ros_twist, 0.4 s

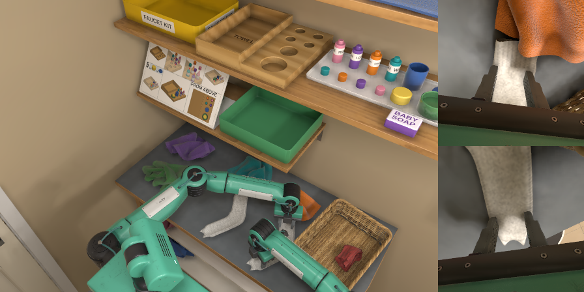R 457 -132 16, -1 0 -100, -39 -92 1, 40. L 656 -132 17, 0 -1 -100, 43 -90 1, 40. Base. Camera -156 -465 1362, 54 45 -71, 61 -79 -4

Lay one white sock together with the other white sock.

right_twist: {linear: {x: -0.002, y: 0.001, z: -0.011}, angular: {x: 0.00, y: 0.00, z: 0.00}}
right_gripper: {position: 0.040}
left_twist: {linear: {x: 0.000, y: 0.002, z: -0.013}, angular: {x: 0.00, y: 0.00, z: 0.00}}
left_gripper: {position: 0.040}
cmd_vel: {linear: {x: 0.000, y: 0.000}, angular: {z: 0.000}}
